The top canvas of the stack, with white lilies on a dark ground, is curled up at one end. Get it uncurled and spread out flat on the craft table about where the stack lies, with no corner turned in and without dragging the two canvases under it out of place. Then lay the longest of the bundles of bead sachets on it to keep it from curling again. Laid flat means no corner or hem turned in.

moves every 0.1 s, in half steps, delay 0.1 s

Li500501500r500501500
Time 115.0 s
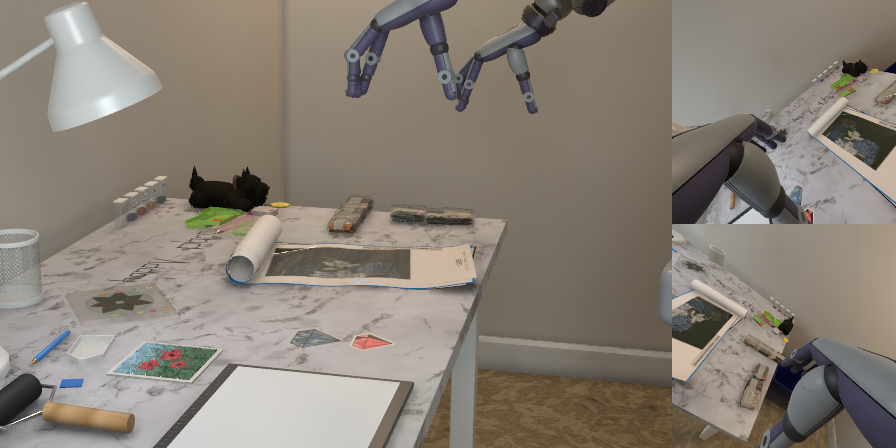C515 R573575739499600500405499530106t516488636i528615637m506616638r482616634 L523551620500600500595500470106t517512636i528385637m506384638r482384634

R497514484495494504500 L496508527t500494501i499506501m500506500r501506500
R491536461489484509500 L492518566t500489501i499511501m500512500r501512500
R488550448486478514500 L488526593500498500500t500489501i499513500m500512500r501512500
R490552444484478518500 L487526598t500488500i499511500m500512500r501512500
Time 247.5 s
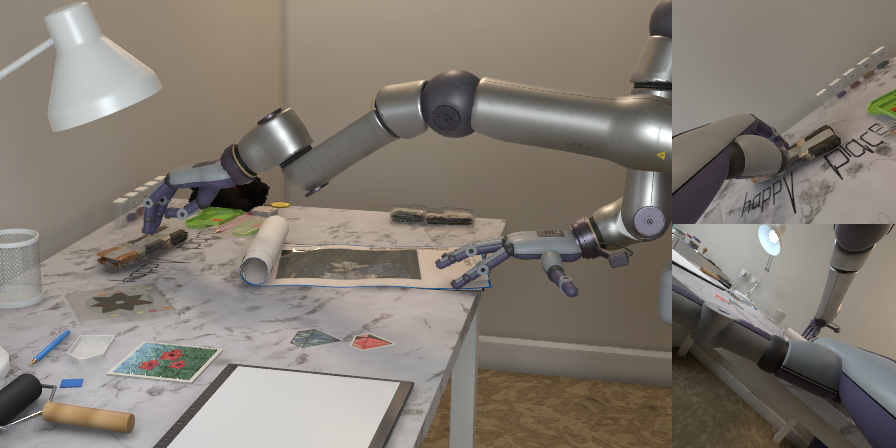C515 R563637650452588503412452506106t634501535i530626633m505658622r479651616 L437621687470595508592531476000t527418612i527399640m506403644r484401638

L508508506499502496500t502503502i501495499m500495500r499494499
L507508505499502496500t502503502i501495499m500495500r499494499
L505508506499504496500i501495499m500495500r499495499
L507508505t502503502i501495499r499495499
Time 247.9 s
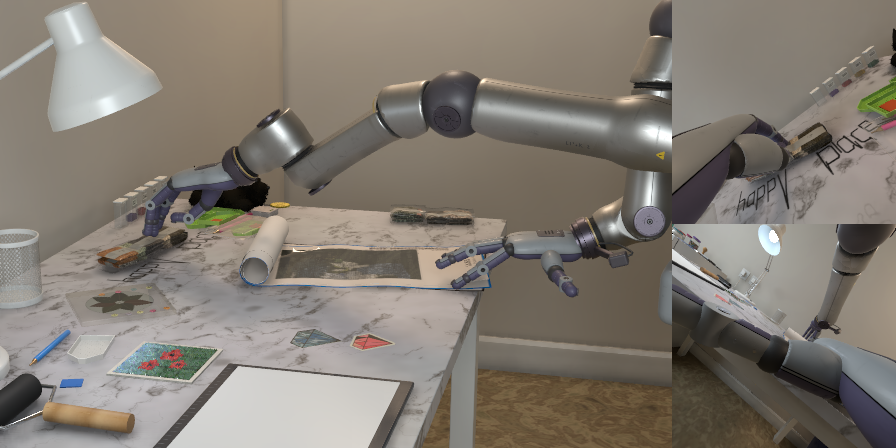C515 R563637650452588503412452506106t634501535i530626633m505658622r479651616 L438622688473596508592528473011t529422615i528393639m505397644r483394637

L508508506500502497500t502503502i501495499m500497499r499495499
Li501495498m500497499r499495499
L501502502499502498500t502503502i501495498m500497499r500495499
Lt502503502i501495498m500496499r500496499
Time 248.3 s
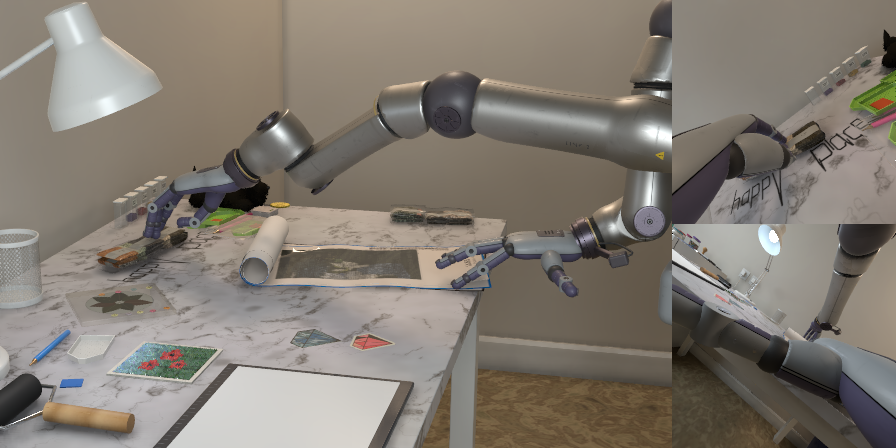C515 R563637650452588503412452506106t634501535i530626633m506658622r479651616 L439623689475596508592527472019t531425618i528387637m505393643r483388636

Li500496499m500496499r500497499
Lt502503502m500496499r500497499
Li500497499m500496499r500497499
Lt502503502i500496498m500496499r500497499
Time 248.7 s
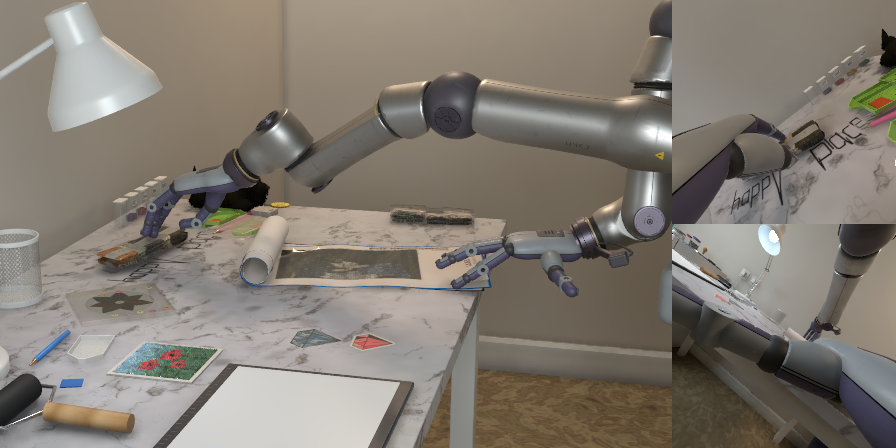C515 R563637650452588503412452506106t634501535i530626633m505658622r479651616 L439624689475597508592526471027t533428620i529382636m505388642r482384635

Li500496498m500496499r500497499
Lt501503502i500498499m500496499r500498499
Lt501502502i500501501m500496499r500498499
Lm500497499
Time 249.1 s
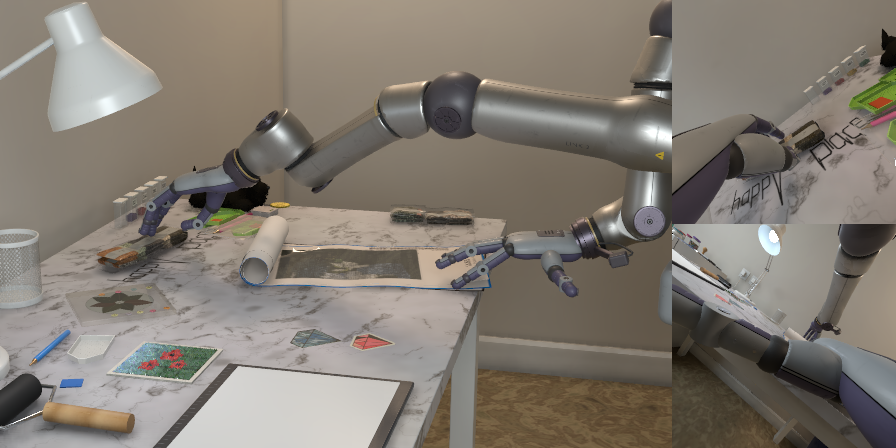C515 R563637650452588503412452506106t634501535i530626633m505658622r479651616 L439624689475597508592526471034t535431622i529378634m505384641r482380633

Lt501501501i500501500m500497499r500499499
L498502501t501502501i500496498m500497498
L496508501501500502500i500497499m500497499
L494514499501502504500m500496499
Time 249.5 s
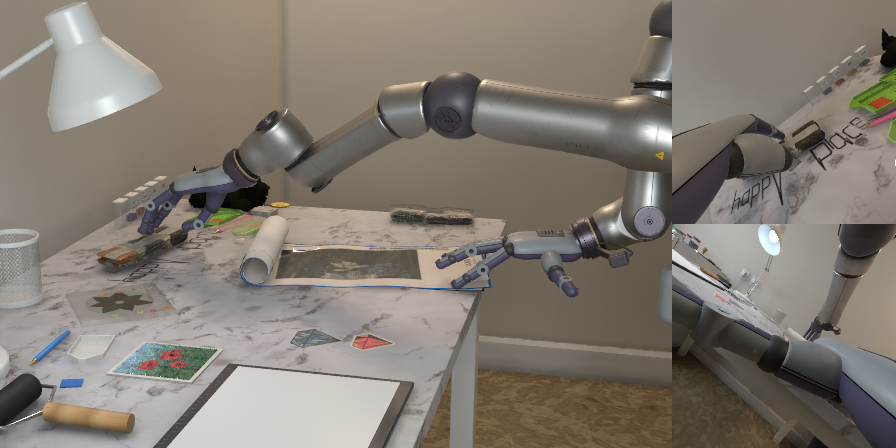C515 R563637650452588503412452506106t634501535i530626633m505658622r479651616 L439624689475596508592526471038t536433623i529377634m506380639r482379632

L493516498501502504500t501502501i500498499m500496498
L497516500t501502501
L498514501m500497498
L500514500t501501501m500497499
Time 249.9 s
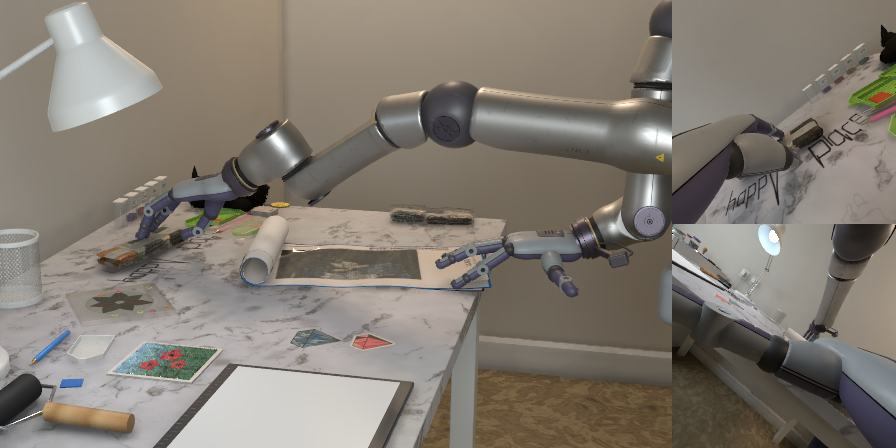C515 R563637650452588503412452506106t634501535i530626633m505658622r479651616 L438627689473596509591529471044t537435624i529375633m506375637r482379632

L500514500t501501501
L500514500m500499500
L500514500t501501501
L502514499
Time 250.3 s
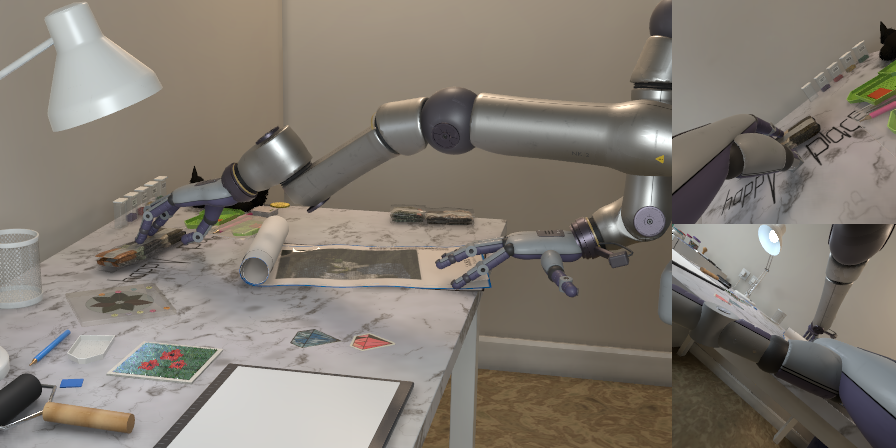C515 R563637650452588503412452506106t634501535i530626633m505658622r479651616 L438629690472596509591529471047t538436625i530375633m505371636r482379632

hold
L509510495
L519510492t501501501
L528508487t501500501
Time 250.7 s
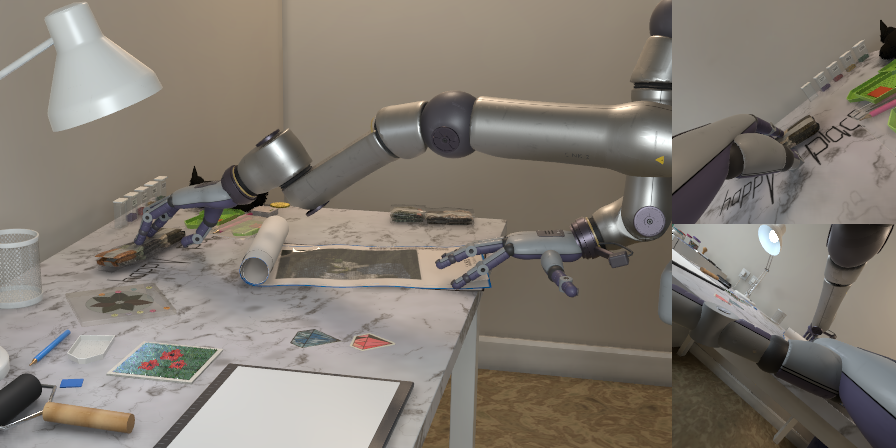C515 R563637650452588503412452506106t634501535i530626633m506658622r479651616 L438629689471595509591530471048t539437626i530374633m505371635r482378632

L533508486501498494500
L534508488t501501501
L533506486498498494500
L533506486498498494500
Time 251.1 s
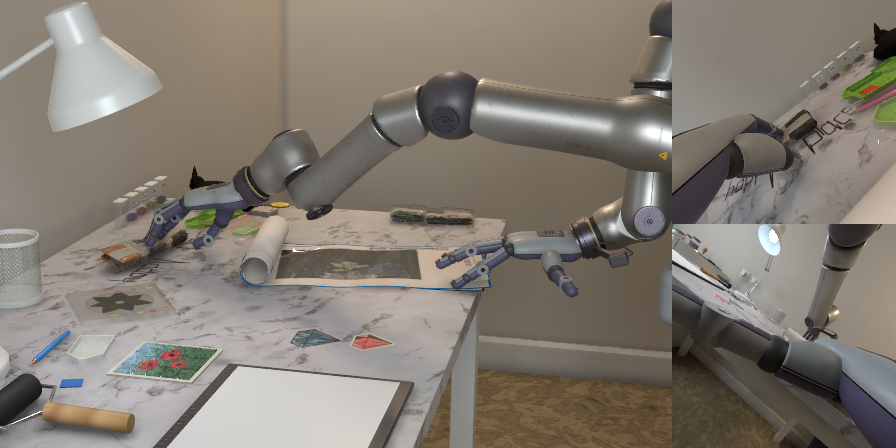C515 R563637650452588503412452506106t634501535i530626633m506658622r479651616 L444630687472596508591529472051t540438627i530374633m505367634r482379632

L532504489t501501501
L530504489501498494500
L530504489
L531504487498498494500
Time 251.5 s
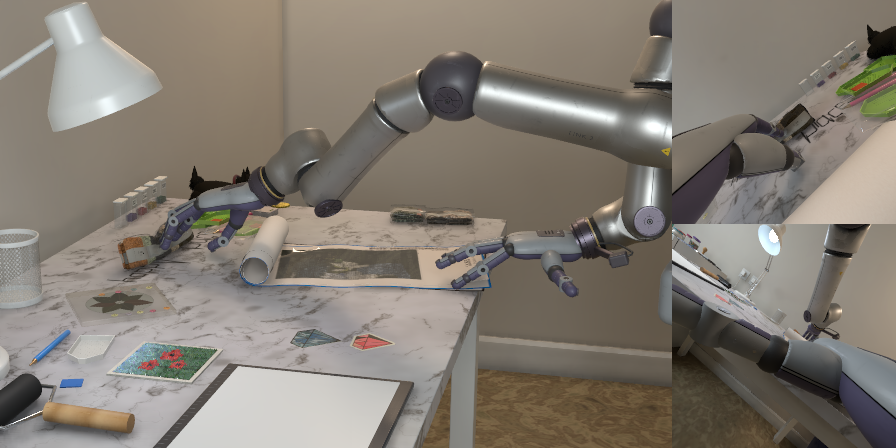C515 R563637650452588503412452506106t634501535i530626633m506658622r479651616 L450629685473596508592528474051t541439628i530374633m506368635r482379632

L531504487t501500500
L528502490499498496500
L527500488
L522500492500498497500t500499499
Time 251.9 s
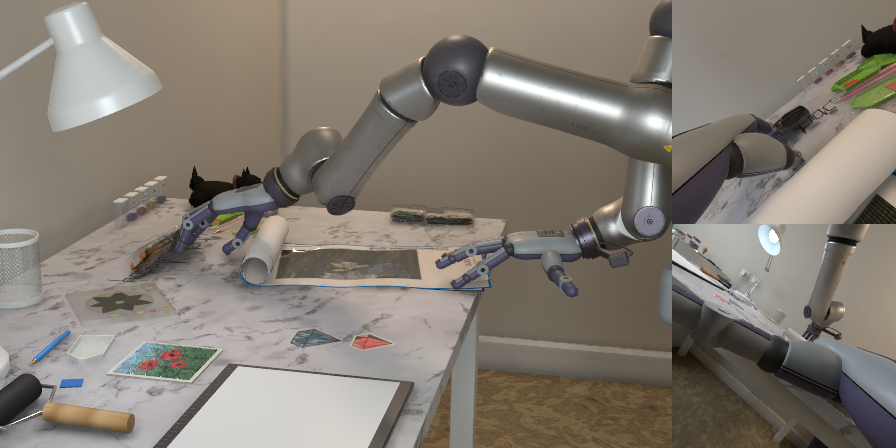C515 R563637650452588503412452506106t634501535i530626633m505658622r479651616 L456630683475597507593526475050t542439628i529375633m506370635r482379632

L511500494
Lt500498499
L502500499499500498500t500498499
hold
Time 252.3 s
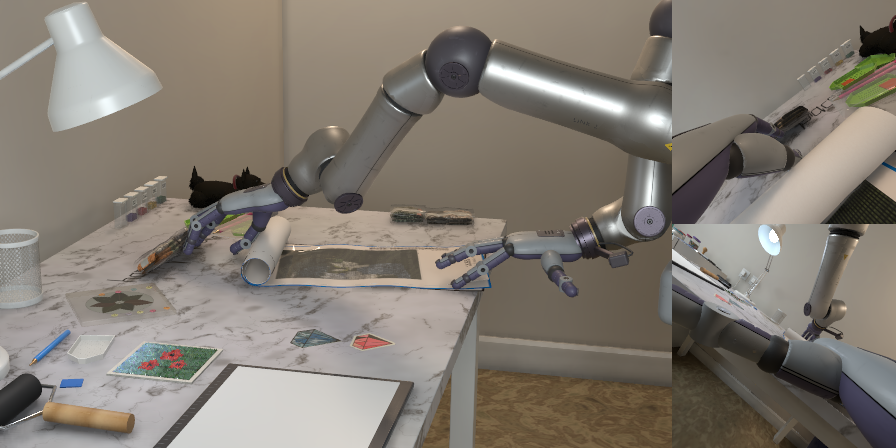C515 R563637650452588503412452506106t634501535i530626633m505658622r479651616 L459630682476597507594525475048t542437627i529375633m506370635r482379632

Lt501500500
Lt501500500
hold
Lt501501500
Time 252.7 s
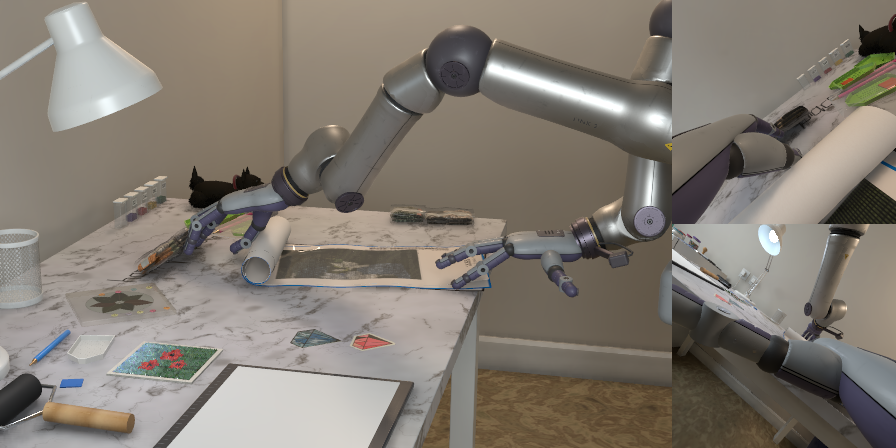C515 R563637650452588503412452506106t634501535i530626633m506658622r479651616 L459630682476597506594525475048t543437627i529375633m506370635r482379632

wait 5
Lt501500500
hold
hold
Lt501501500
hold
hold
Lt501500500
hold
hold
hold
Lt501500500
hold
hold
hold
Lt501500500
hold
hold
Lt501500500
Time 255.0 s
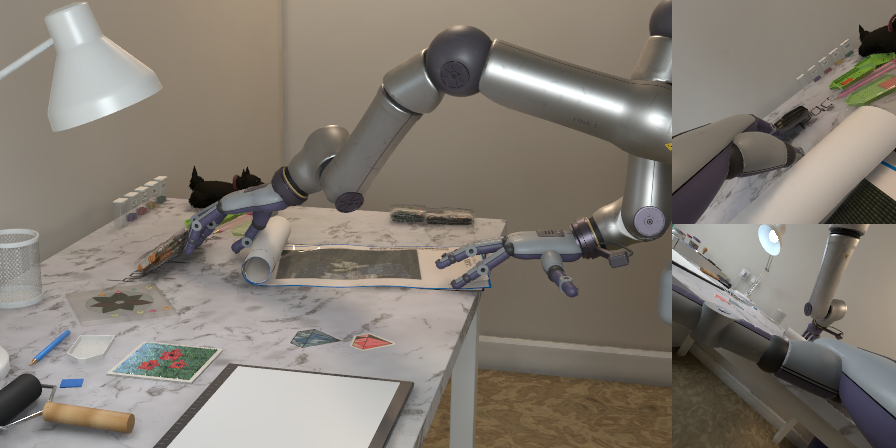C515 R563637650452588503412452506106t634501535i530626633m506658622r479651616 L459630682476597506594525475049t548437627i529375633m505370635r482379632

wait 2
Lt501500499
hold
Lt500499499
Lt500498499
hold
Lt501499500
Lt501501500
Lt501502500
Lt501502500
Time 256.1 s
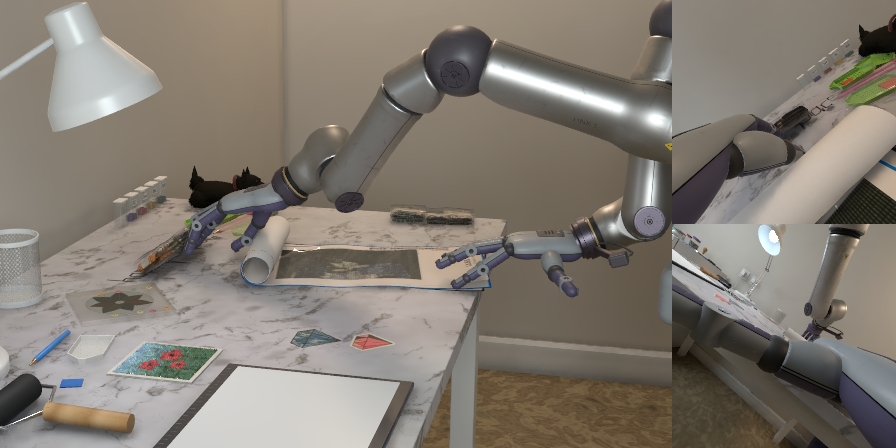C515 R563637650452588503412452506106t634501535i530626633m506658622r479651616 L459630682476597506594525475047t549436625i529375633m505370635r482379632

Lt501501500
Lt501500500
hold
hold
Lt501500500
hold
hold
Lt501501500
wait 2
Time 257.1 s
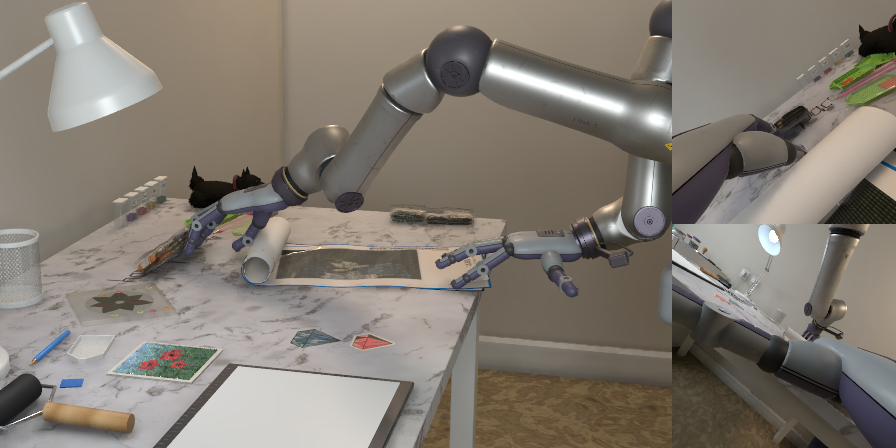C515 R563637650452588503412452506106t634501535i530626633m506658622r479651616 L459630682476597506594525475049t551438625i529375633m505370635r482379632

hold
Lt501500500
hold
hold
Lt501500500
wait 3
Lt501500500
hold
hold
Lt501500499
hold
Lt500499499
Lt500498499
hold
hold
Lt501500500
Lt501501500
hold
Lt501501500
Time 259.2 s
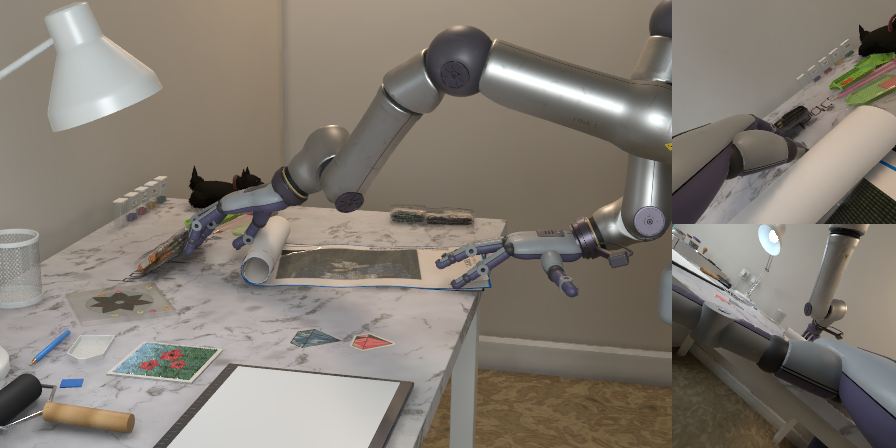C515 R563637650452588503412452506106t634501535i530626633m505658622r479651616 L459630682476597506594525475047t556436623i529375633m506370636r482379632

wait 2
L506498501t501501500
L510492500
L507488499
L504486499
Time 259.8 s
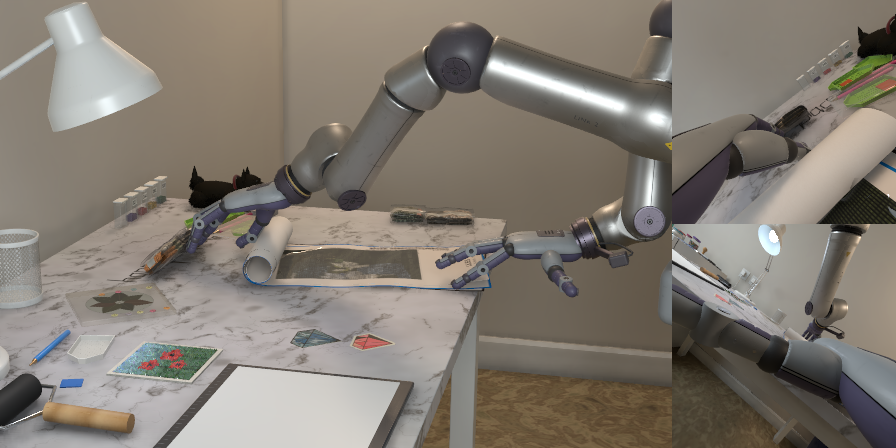C515 R563637650452588503412452506106t634501535i530626633m506658622r479651616 L460628682476597506594525475048t556437623i530375633m505371636r482379632

L504484499
L503482500t501500500
L497478500
L493476501t501500500
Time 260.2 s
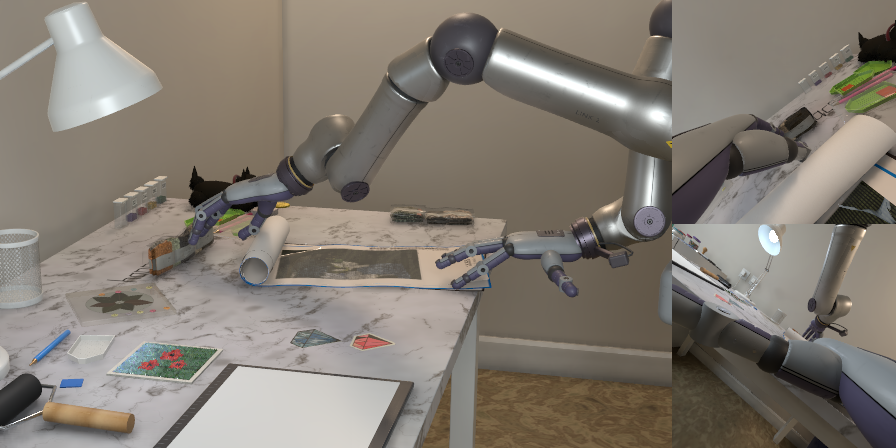C515 R563637650452588503412452506106t634501535i530626633m506658622r479651616 L460624682476597506594525475048t557437623i530375633m505372636r482379632

L490472500t501501500
L490474500
L494484499t501500500
Lt500499499
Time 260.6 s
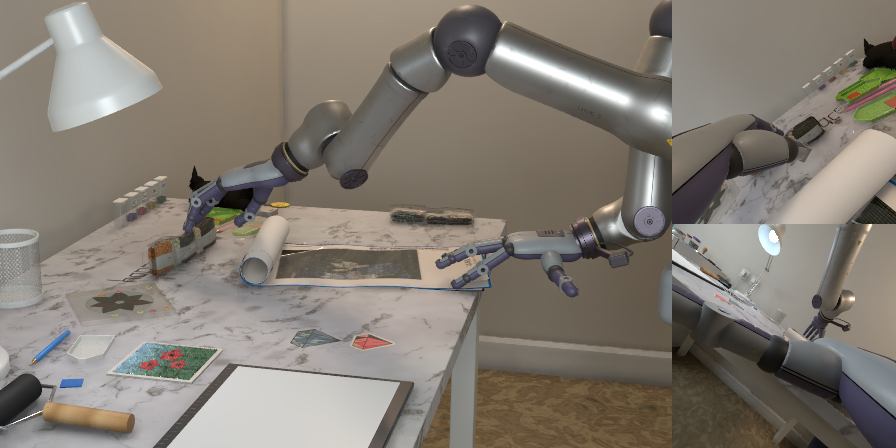C515 R563637650452588503412452506106t634501535i530626633m506658622r479651616 L459619681476597506594525475048t558438623i530375633m506372636r482379632

hold
Lt501500499
Lt500499499
hold
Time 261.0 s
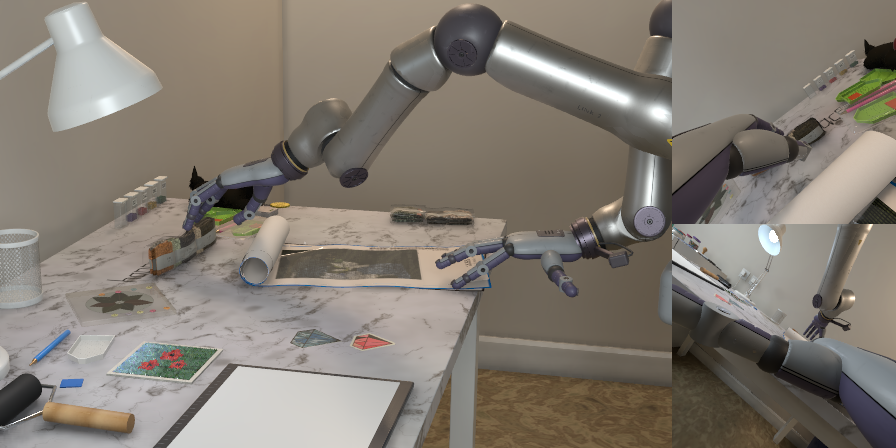C515 R563637650452588503412452506106t634501535i530626633m506658622r479651616 L459619682476597506594525475047t559437622i530375633m505372636r482379632

Lt500499500
hold
Lt501500500
Lt502502500
hold
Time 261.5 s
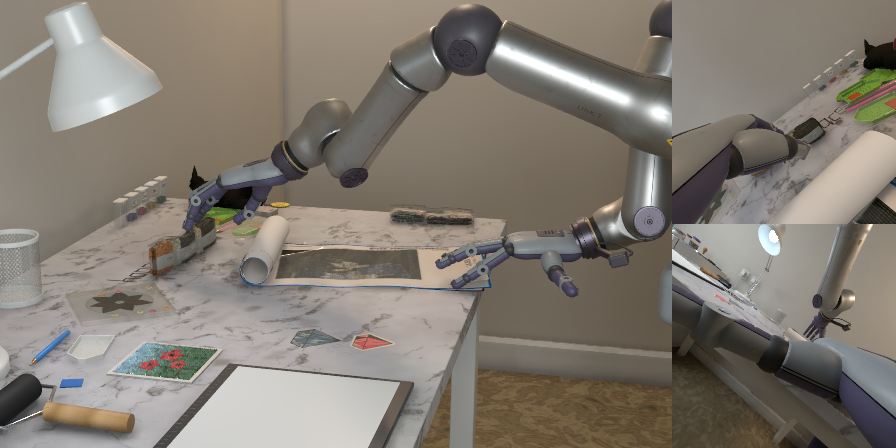C515 R563637650452588503412452506106t634501535i530626633m506658622r479651616 L459619682476597506594525475047t559436622i530375633m505372636r482379632

L486498499500506500500t501501500
L465494492500516500500t500499500
L451496494500516500500t500499500
L448502506
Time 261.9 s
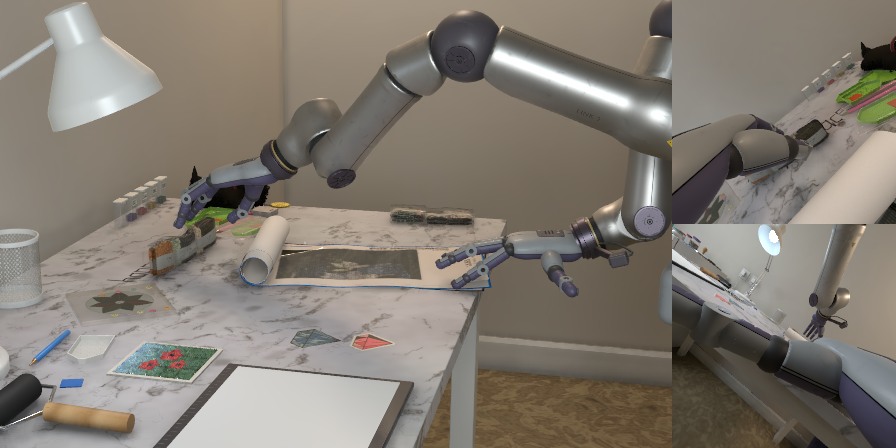C515 R563637650452588503412452506106t634501535i530626633m506658622r479651616 L452619680477597508591525467047t560437622i530375633m506372636r482379632

L462512513t501501500
L482520507
L496526501t501500500
L498526501
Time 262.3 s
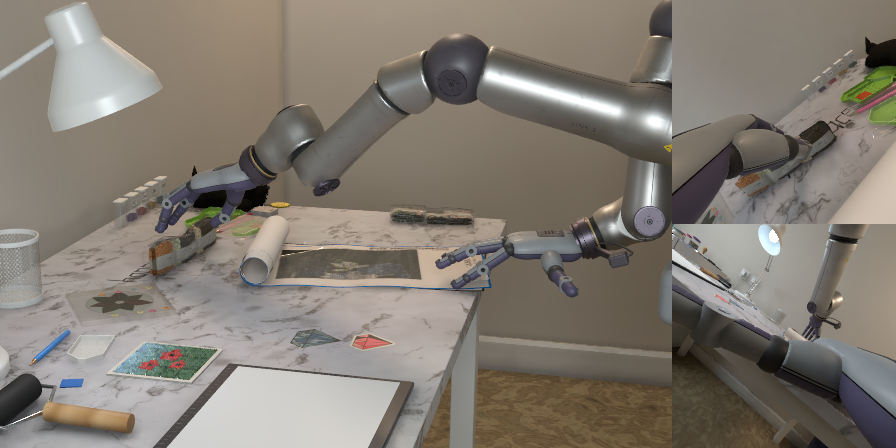C515 R563637650452588503412452506106t634501535i530626633m505658622r479651616 L448622682477597508591525467048t561438622i530375633m506372636r482379632

L506520498
L516508492t501500499
L525500487
L533496486t500499499
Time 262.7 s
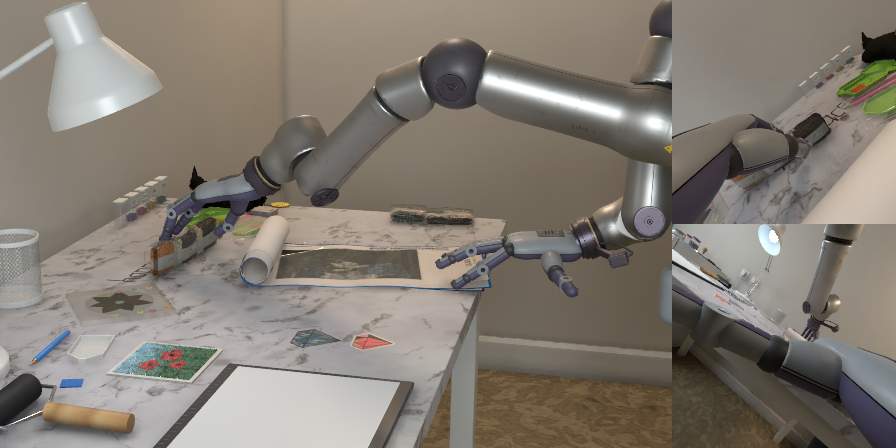C515 R563637650452588503412452506106t634501535i530626633m506658622r479651616 L451625681476597508591525467047t562437621i530375633m506372636r482379632

L535494486t500498499
L534494488
L522496489
L511498494t501500500
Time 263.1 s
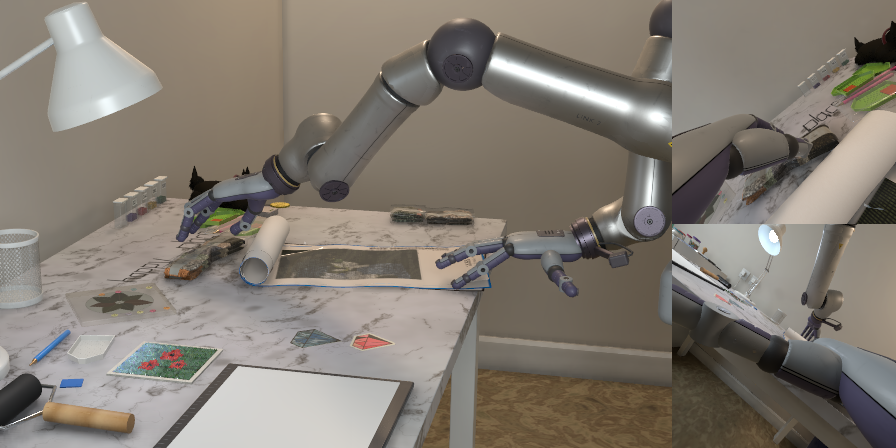C515 R563637650452588503412452506106t634501535i530626633m506658622r479651616 L457624678476597508591525467045t562435620i530375633m505372636r482379632

L503486497
L503466500t501501500
L503464500t501501500
L503482500t501501500
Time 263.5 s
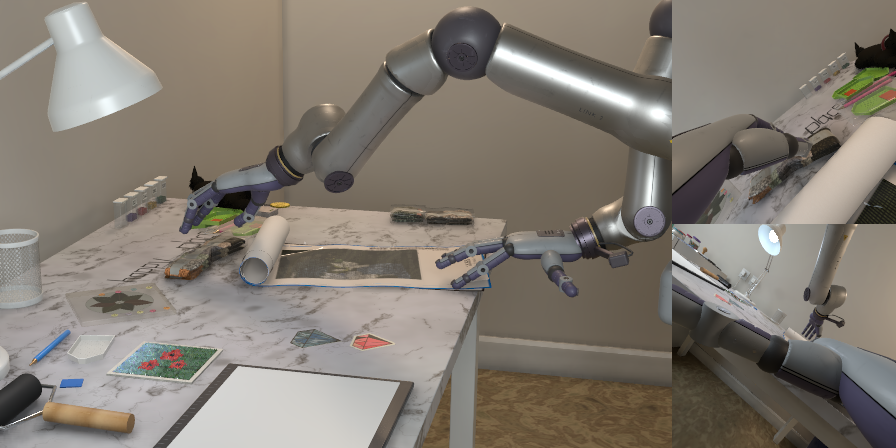C515 R563637650452588503412452506106t634501535i530626633m505658622r479651616 L458618678476597508591525467046t563436620i530375633m505372636r482379632

L500498500
hold
Lt500502501i500504502m500507502r501506502
L494498502499500498500t487524512i497534505m500531503r502526503
L487496503499500496500t461550517i497528505m500527503r502520502
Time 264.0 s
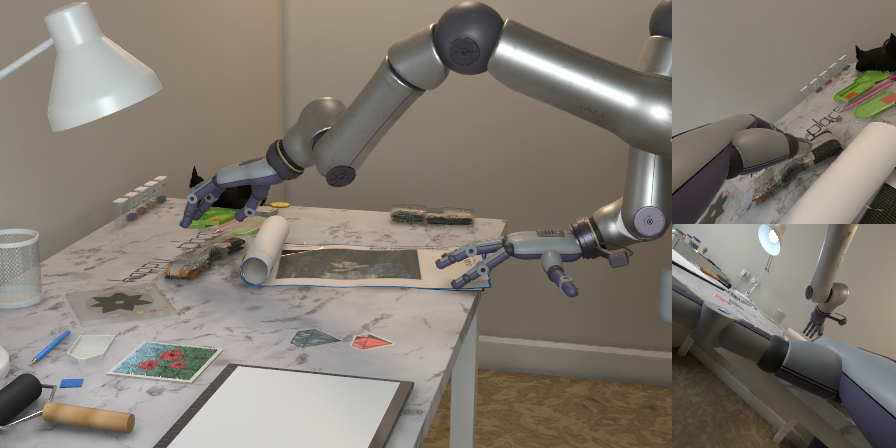C515 R563637650452588503412452506106t634501535i530626633m506658622r479651616 L458618678477597508591525467045t563437621i529377634m505376637r482382633

L481496505498502494500t458546514m500520500
L481496505498502494500t469531506m500508498r500504499
L479496506498500494500t484517500
L479494506t494510499r500502499
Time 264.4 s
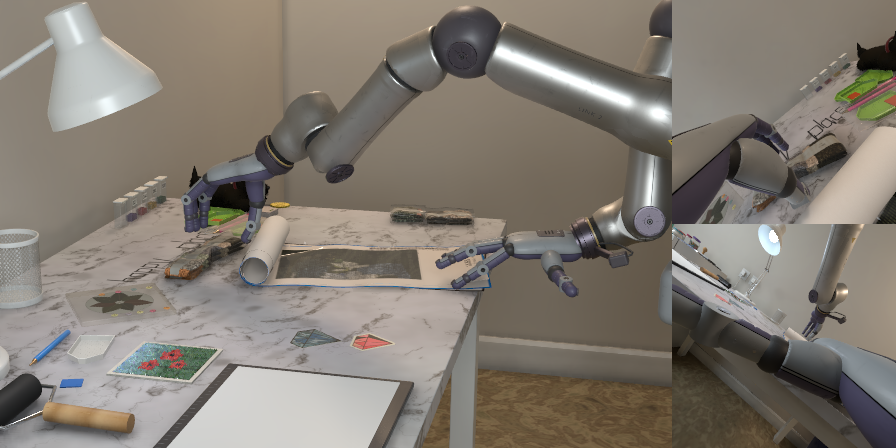C515 R563637650452588503412452506106t634501535i530626633m505658622r479651616 L455617679482598507592520466066t522485638i527403638m505402638r484401634

L478494505497500497500
L478494505496500495500t498503499
L478494505496500495500
L480494504496500495500
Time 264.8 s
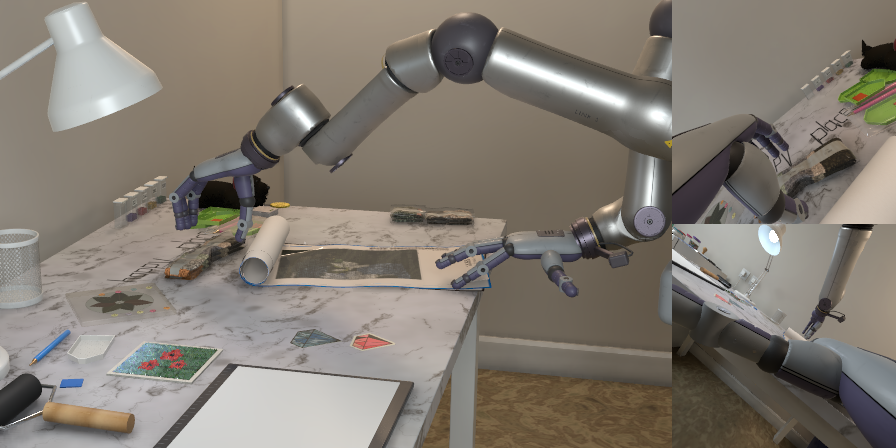C515 R563637650452588503412452506106t634501535i530626633m506658622r479651616 L450616680485599506592516465074t517494637i527403638m505404638r484403634

L480496504496500495500
L479496506498500494500
L488500507498502494500
L498504507
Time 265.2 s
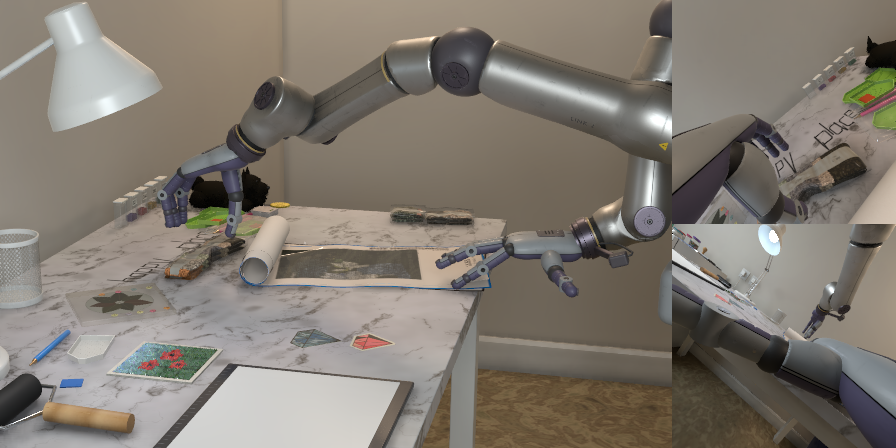C515 R563637650452588503412452506106t634501535i530626633m506658622r479651616 L446615681489599505593512465074t517494637i527403638m505404638r484403634

L500506503
L499506498
L499504498
L499504498
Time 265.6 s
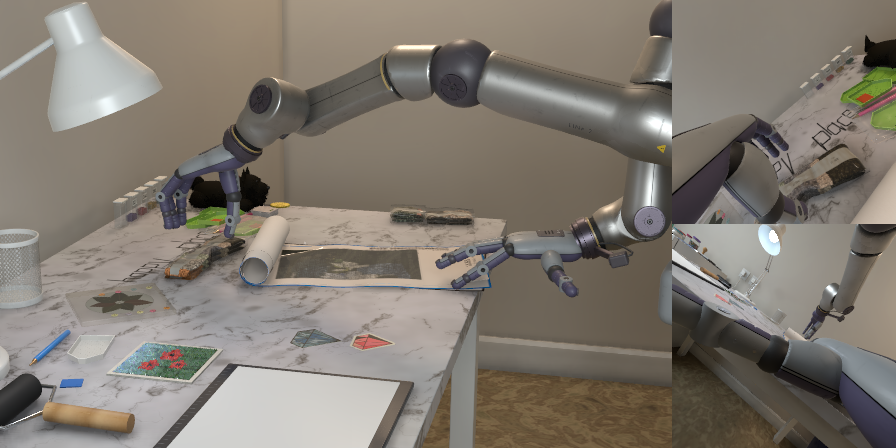C515 R563637650452588503412452506106t634501535i530626633m506658622r479651616 L446616681490599504593511464074t517494637i527403638m505404638r484403634

L500504500
L500506500
hold
hold
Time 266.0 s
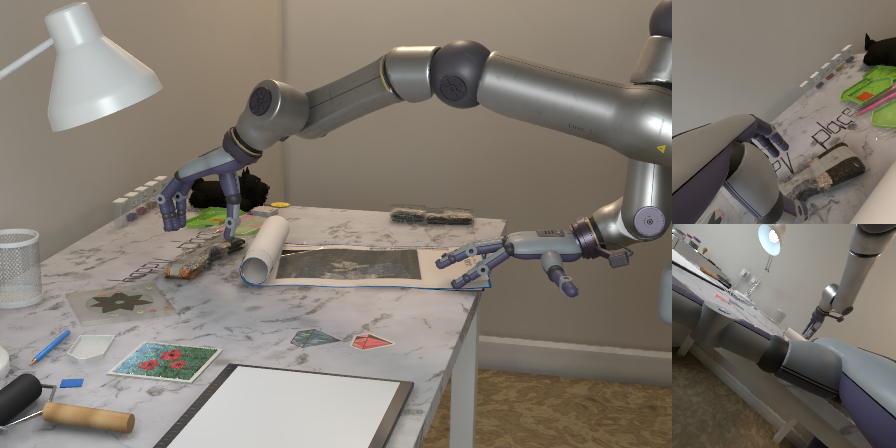C515 R563637650452588503412452506106t634501535i530626633m505658622r479651616 L446617681490599504593511464074t517494637i527403638m506404638r484403634

hold
L501514502502500496500
L501530502505500493500
L503538500504500492500
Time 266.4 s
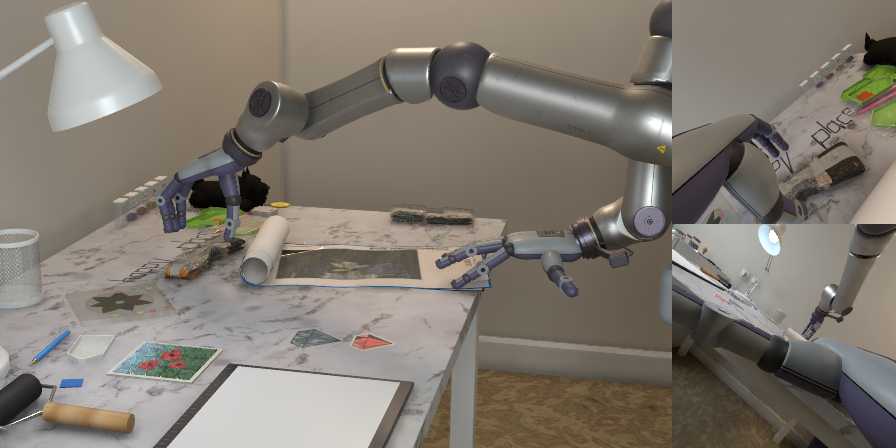C515 R563637650452588503412452506106t634501535i530626633m505658622r479651616 L447619682492600505593510464074t517494637i527403638m505404638r484403634

L503532500504500492500
L503524503
L500518500
L500514500
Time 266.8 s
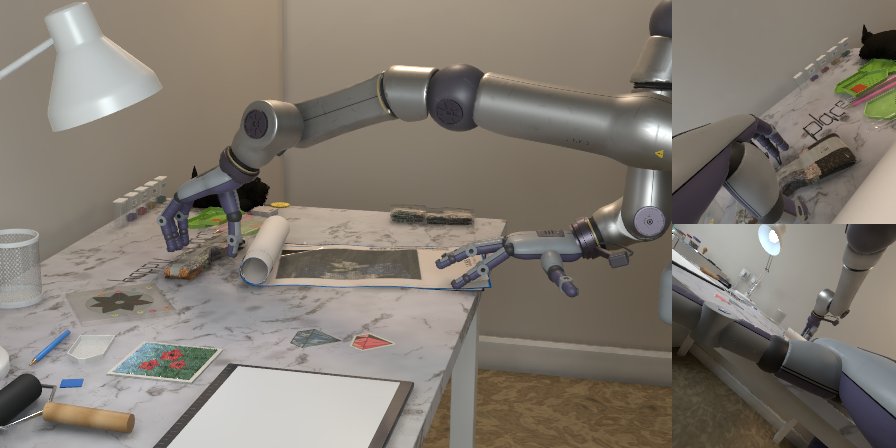C515 R563637650452588503412452506106t634501535i530626633m505658622r479651616 L447625682496600507593506464074t517494637i527403638m505404638r484403634

L500514500
L500510500
hold
hold
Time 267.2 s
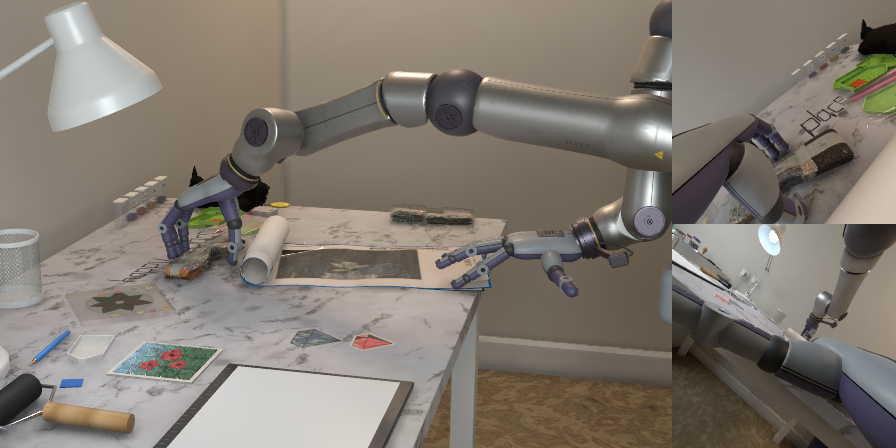C515 R563637650452588503412452506106t634501535i530626633m506658622r479651616 L447627682496600507593506465074t517494637i527403638m506404638r484403634

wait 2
Lt500494500i500504500m500506500r501506500
Lt500488500i499510500m500511500r501511500
Lt500488500i499511500m500512500r501512500
Lt500489500i499511500m500512500r501512500
Lt500490500i499512500m500512500r501512500
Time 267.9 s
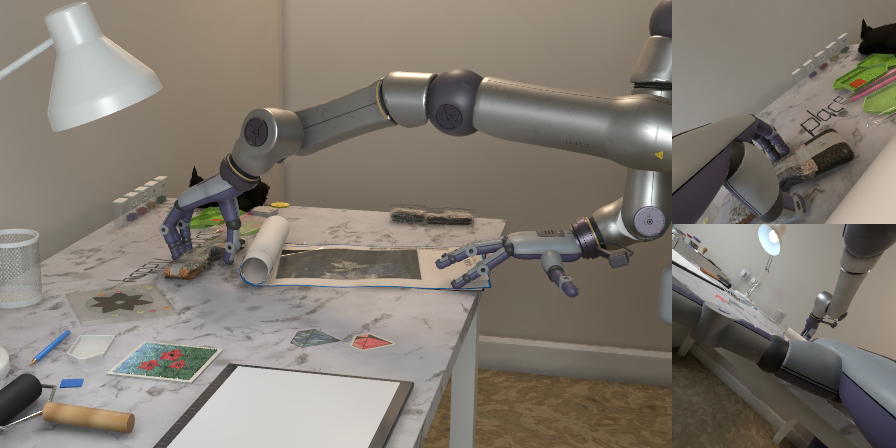C515 R563637650452588503412452506106t634501535i530626633m505658622r479651616 L447627682496600507593506465054t517484637i526413638m506415638r485414634

Lt500491500i499513500m500512500r501512500
Lt500491500i499506500m500505500r500505500
Lt500492500i499506500m500505500r500505500
Lt500497499i500504499m500502499r501506500
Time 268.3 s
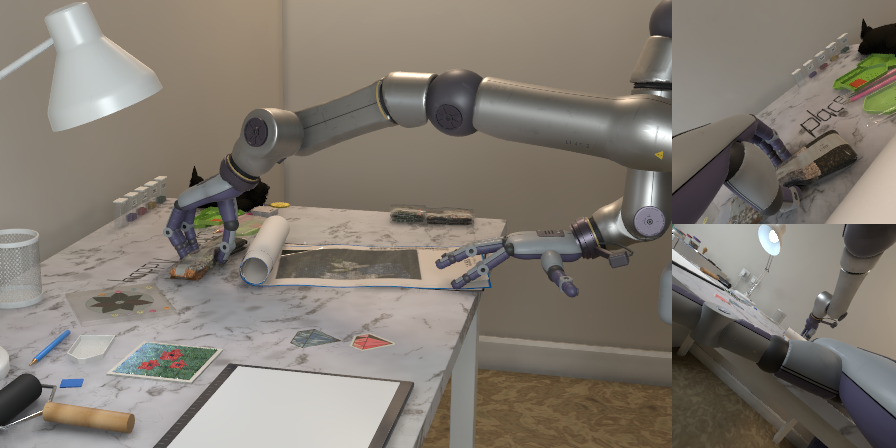C515 R563637650452588503412452506106t634501535i530626633m506658622r479651616 L447627682496600507593506464034t517475637i525425638m506425638r486425634

Lt500493498i499507498m500505499r501508500
Lt500489497i499509498m500506498r501507500
hold
Lm500504499
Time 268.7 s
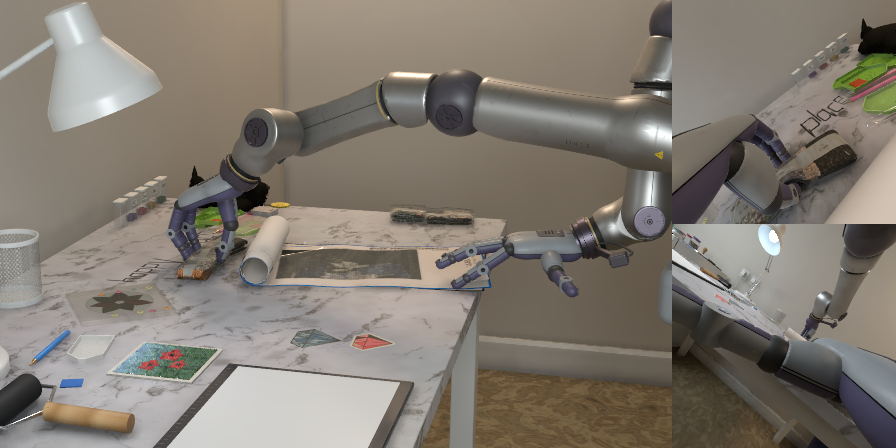C515 R563637650452588503412452506106t634501535i530626633m506658622r479651616 L447628682496600507593506464024t517470636i524431637m505429637r487432634

hold
Lm500503500r500502499
Lt500493499i500504499r500503499
Lm500503499
